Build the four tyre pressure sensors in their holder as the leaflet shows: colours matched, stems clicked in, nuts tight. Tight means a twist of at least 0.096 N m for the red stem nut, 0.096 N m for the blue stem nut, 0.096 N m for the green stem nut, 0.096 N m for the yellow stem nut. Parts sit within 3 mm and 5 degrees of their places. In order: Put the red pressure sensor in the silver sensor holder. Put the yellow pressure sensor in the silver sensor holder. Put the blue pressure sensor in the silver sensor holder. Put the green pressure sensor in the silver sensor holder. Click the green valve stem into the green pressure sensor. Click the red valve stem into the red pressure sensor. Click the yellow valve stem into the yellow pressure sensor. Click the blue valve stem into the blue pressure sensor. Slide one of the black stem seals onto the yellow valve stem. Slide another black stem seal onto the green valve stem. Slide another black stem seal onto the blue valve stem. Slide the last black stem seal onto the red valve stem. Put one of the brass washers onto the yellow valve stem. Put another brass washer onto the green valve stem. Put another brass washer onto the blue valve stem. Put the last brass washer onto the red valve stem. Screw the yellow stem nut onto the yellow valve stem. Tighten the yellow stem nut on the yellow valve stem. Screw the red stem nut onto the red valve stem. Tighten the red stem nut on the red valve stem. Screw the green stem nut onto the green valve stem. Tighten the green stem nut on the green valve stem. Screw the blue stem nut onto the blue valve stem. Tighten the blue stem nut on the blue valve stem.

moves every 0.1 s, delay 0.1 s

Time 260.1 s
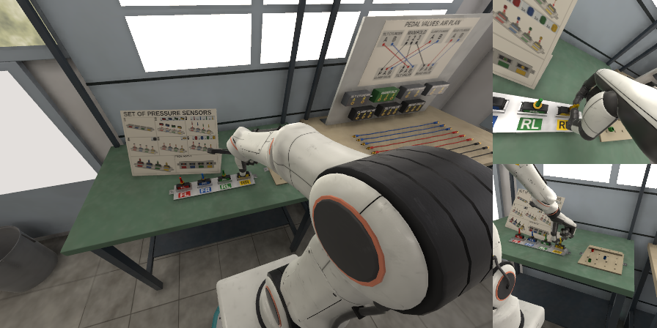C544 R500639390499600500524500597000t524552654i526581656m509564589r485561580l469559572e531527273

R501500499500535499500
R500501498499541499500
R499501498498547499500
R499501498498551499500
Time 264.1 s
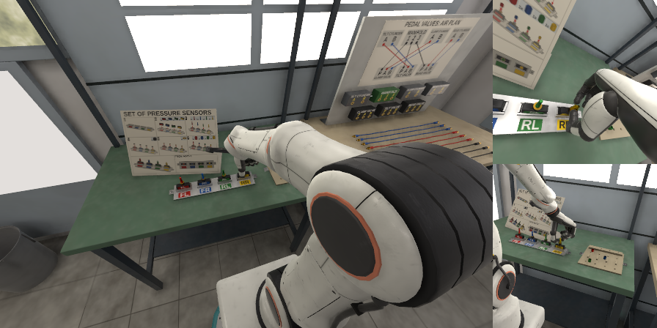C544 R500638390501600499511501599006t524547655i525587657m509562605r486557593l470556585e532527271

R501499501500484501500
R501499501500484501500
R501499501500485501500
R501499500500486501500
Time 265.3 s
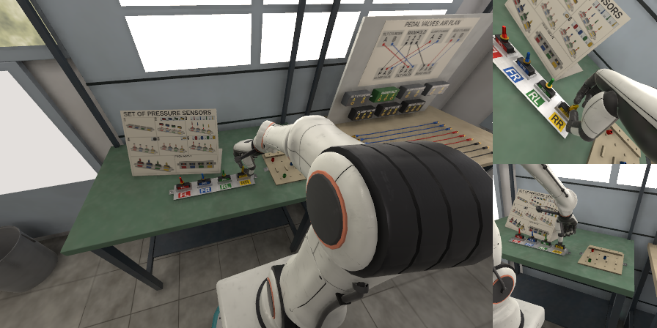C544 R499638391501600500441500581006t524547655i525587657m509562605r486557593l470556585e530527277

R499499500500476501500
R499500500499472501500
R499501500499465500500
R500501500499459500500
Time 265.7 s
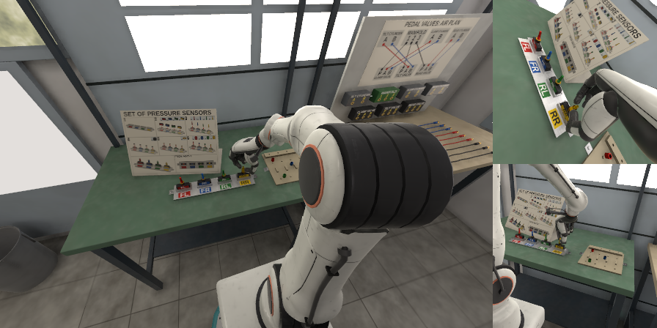C544 R499638391500600501413500550006t524547655i525587657m509562605r486557593l470556585e531528289

R500500500499454500500
R499500499498451500500
R499501499497458500500
R499501499497469500500
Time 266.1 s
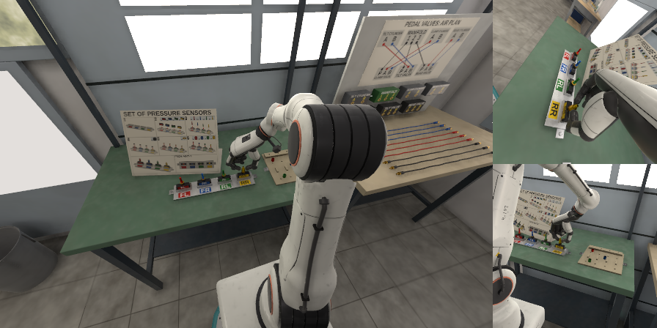C544 R498638391500600502401500483006t524547655i525587657m509562605r486557593l470556585e531534308

R500500498498483500500
hold
R501500499
hold
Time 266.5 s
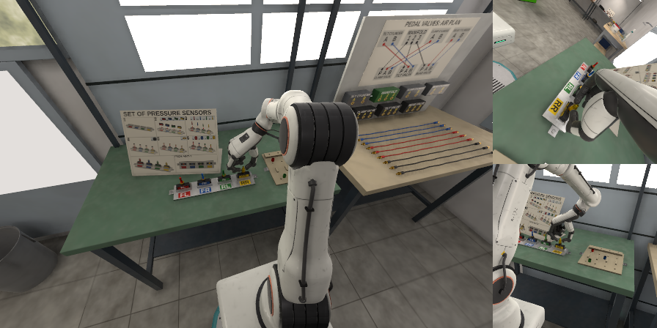C544 R498638391499600501407500462006t524547655i525587657m509562605r486557593l470556585e530536312

hold
hold
hold
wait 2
R501499498500495500500
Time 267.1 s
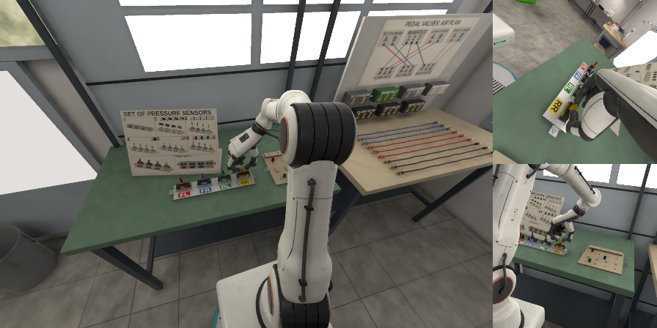C544 R498638391500600500407500463006t524547655i525587657m509562605r486557593l470556585e530536313

R501499497500491500500t500503500i500497500
R500499498500493500500t500505500i500495500
hold
Rt501504500i501495500
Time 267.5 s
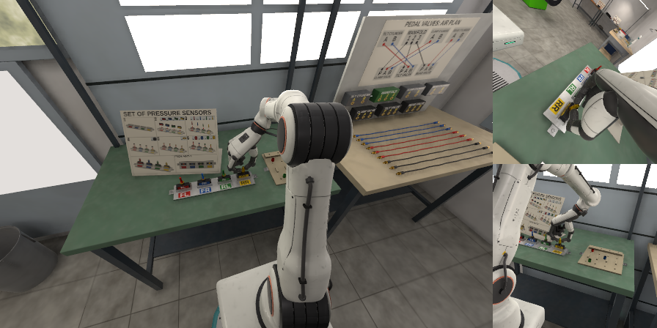C544 R498638390499600500411500454001t524550655i525583657m509562605r486557593l470556585e529537314

Rt500499499i500499499
Rt501504497i501494497m500500498r500500498l500500498
Rt502510494i502490494m500499495r500500496l501500496
Rt502514494i503487493r500500496
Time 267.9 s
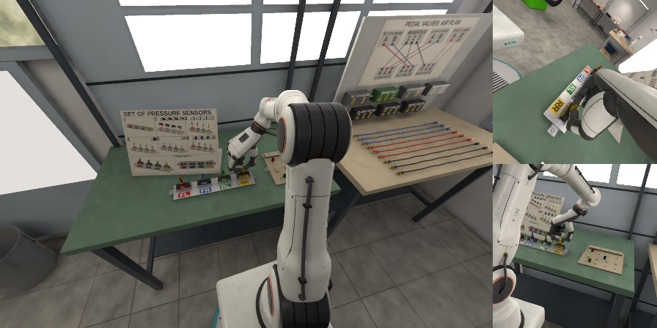C544 R498638390499600500411500454000t524551654i526581656m509562603r486557591l470556583e529537314

R501500499500501500500m500500495r500500496l501501496
R501500500500508500500t502513495i502487494m500500495r500500496l501501496
R500501500500517500500r500501496
R501501500500533500500t502513494m500500496r500501496l500501497
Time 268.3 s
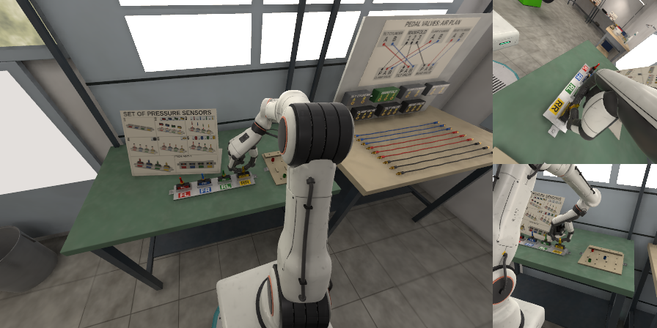C544 R498639391500600500406500466000t524552654i526581656m509561597r486557586l470557578e530536312

R502500500500547500500i502487493m500500496r500501496l500501497
R503500499501550500500
R503500499502549500500m500501496r499501497l500501497
R502500498502542500500
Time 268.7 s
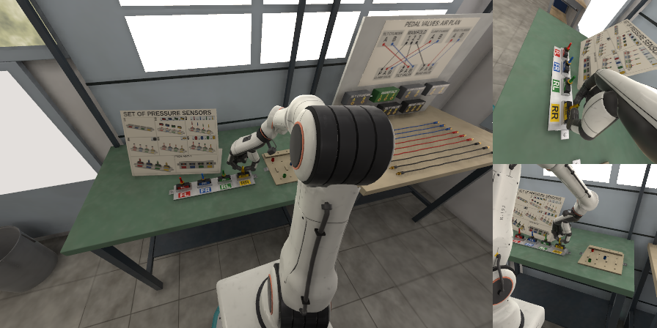C544 R499639391500600498407500536000t524552654i526581656m509562592r486558582l470558575e531529293

R502499498502535500500m500501497r499502498l500501498
R502499499502531499500m500502498r500502498l500501499
R501500499502528499500
R501500498502523499500
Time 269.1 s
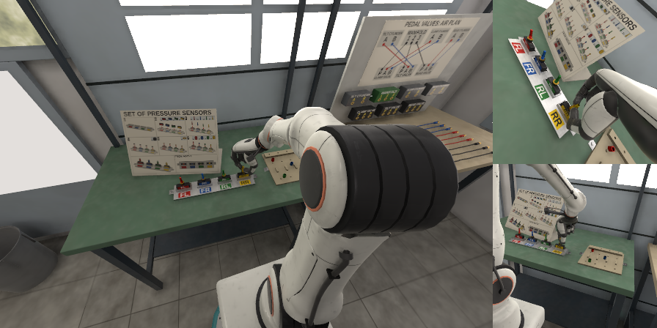C544 R499639391499600499435501576000t524552654i526581656m509564589r486560580l469559573e530527279

R501499498501518499500
R501499499501515499500
R500500499501514499500
R500500499501515500500
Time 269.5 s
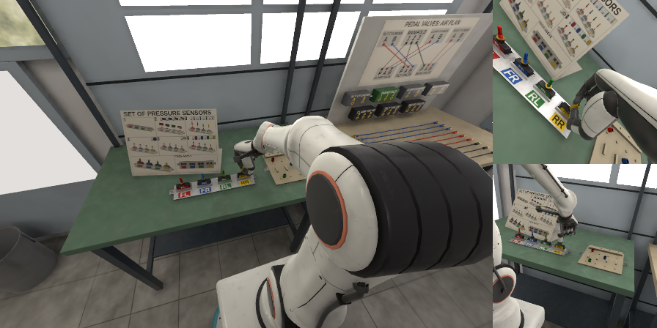C544 R499639391500600499456500590000t524552654i526581656m509564589r486560580l469559573e531527273

R500499499500515500500
R500499499500514499500
R500500499500514499500
R500500499500514500500
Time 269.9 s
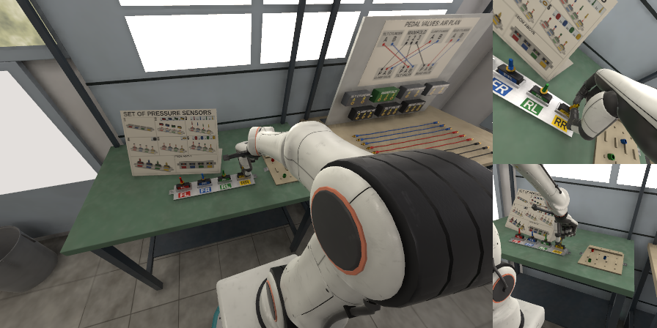C544 R499639391499600500477500597000t524552654i526581656m509564589r486560580l469559573e531527271

R500500499500515500500
R501500499500515499500
R501500499500514499500
R500500499500514499500
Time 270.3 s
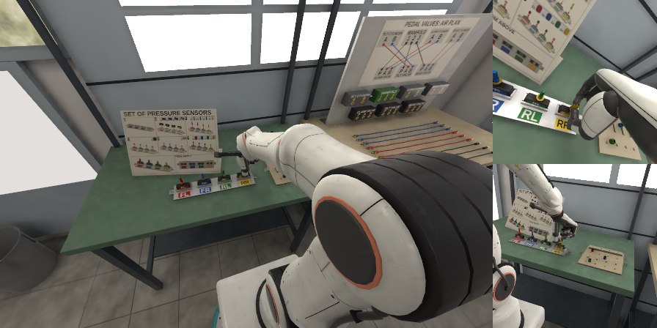C544 R500639390499600500499500600000t524552654i526581656m509564589r486560580l469559573e532527270

R500500499499515499500
R500500499499518499500
R501500498499525500500
R501500498500531500500
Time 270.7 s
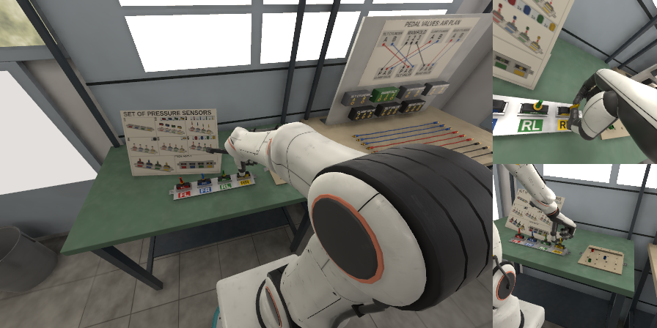C544 R500639390499600500528500596000t524552654i526581656m509564589r486560580l469559573e531527273

R500500498500535499500
R499501499499541499500
R499501499498547499500
R499501498498551499500
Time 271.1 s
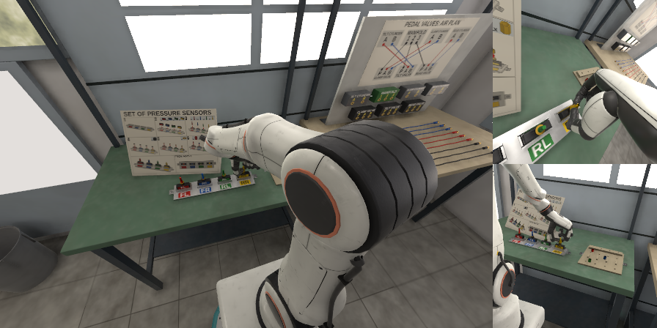C544 R500639390499600502579500562000t524552654i526581656m509564589r486560580l469559573e524528285

R499501498498553500500
R499502498498554500500
R499502498497554500500
R499502498497554501500
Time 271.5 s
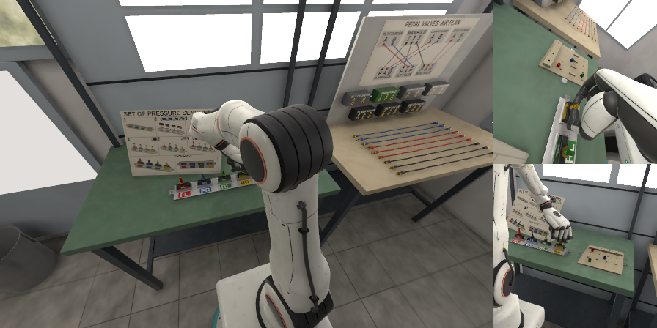C544 R499638389500600502599500485000t524552654i526581656m509564589r486560580l469559573e513535305

R498502499498554501500
R499502499498554501500
R499502500498554502500
R499501500498555502500
